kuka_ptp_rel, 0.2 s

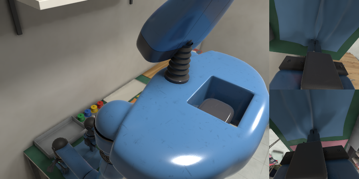R joints -29 13 84 0 -97 -61, 463 -3 15, 1 -1 -100, 100 0 1, 3. L joints -3 5 95 0 -100 -87, 466 198 15, 0 0 -100, -100 0 0, 5. Torso joints 676. Base. Camera -189 536 1113, 46 -66 -60, -79 -61 7

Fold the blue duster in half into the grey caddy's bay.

R: PTP_REL {A1 0.01, A2 -0.07, A3 2.34, A4 -0.01, A5 -2.20, A6 -0.03}
R: GRIP(5.5)
L: PTP_REL {A1 -0.28, A2 0.06, A3 2.21, A4 -0.13, A5 -2.27, A6 0.28}
L: GRIP(0.4)
